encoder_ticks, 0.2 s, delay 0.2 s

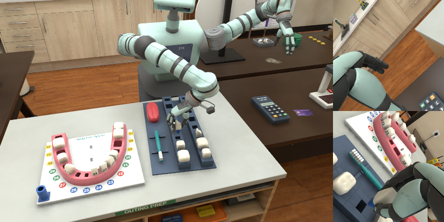R joints 126 25 -118 56 -113 131 -91, 599 -116 102, -12 1 -99, -10 -100 0, 18, tips 13 23 104, 17 54 105, 3 54 105. L joints 100 124 -55 116 135 -92 51, 417 415 292, 0 0 -100, -100 0 0, 81, tips 13 10 103, 18 -89 104, 3 -90 105. Torso joints 149. Base. Camera 1347 -363 733, -79 21 -58, 26 97 0
3482,2330,710,2684,759,3535,1018,18,13,23,104,17,54,105,3,54,105,3190,3458,1421,3370,3588,998,2632,81,13,10,103,18,-89,104,3,-90,105,149,0,0,2048

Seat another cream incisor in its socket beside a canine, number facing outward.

3533,2451,684,2774,741,3453,910,3,14,39,100,17,43,102,4,48,103,3189,3456,1422,3370,3587,997,2634,81,13,10,103,18,-89,104,3,-90,105,148,0,0,2048
